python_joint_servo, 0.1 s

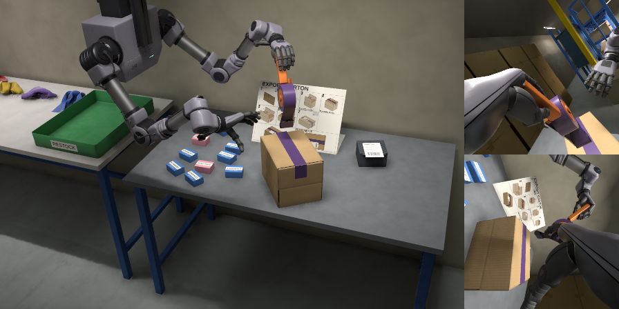R joints 31 3 97 55 -84 -92, 641 -125 1088, 67 26 -70, -13 96 24, 96, tips 15 -29 112, 28 123 112, 5 125 112, -18 126 109, -44 119 89. L joints 41 14 102 64 -78 -24, 644 167 1249, 37 -51 -77, -50 59 -63, 16, tips 15 -35 124, 22 -65 125, 5 -66 125, -12 -60 122, -31 -61 109. Torso joints 541. Base. Camera 1409 -1553 2043, -43 73 -54, 88 47 -7
right.servo_j([0.538, 0.050, 1.691, 0.966, -1.459, -1.598])
right.gripper.move(0.096)
right.move_thumb(0.015, -0.029, 0.112)
right.move_index(0.028, 0.123, 0.112)
right.move_middle(0.005, 0.125, 0.112)
right.move_ring(-0.018, 0.126, 0.109)
right.move_little(-0.044, 0.119, 0.089)
left.servo_j([0.718, 0.245, 1.785, 1.121, -1.361, -0.427])
left.gripper.move(0.016)
left.move_thumb(0.015, -0.035, 0.124)
left.move_index(0.022, -0.065, 0.125)
left.move_middle(0.005, -0.066, 0.125)
left.move_ring(-0.012, -0.060, 0.122)
left.move_little(-0.031, -0.061, 0.109)
torso.move(0.541)
base.move(0.000, 0.000, 0.000)

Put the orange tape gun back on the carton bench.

right.servo_j([0.534, 0.042, 1.741, 0.988, -1.437, -1.829])
right.move_thumb(0.015, -0.031, 0.111)
right.move_index(0.028, 0.124, 0.111)
right.move_little(-0.044, 0.119, 0.090)
left.servo_j([0.787, 0.171, 1.690, 1.105, -1.377, -0.482])
left.gripper.move(0.001)
left.move_thumb(0.022, -0.069, 0.107)
left.move_index(0.020, -0.046, 0.118)
left.move_middle(0.005, -0.055, 0.121)
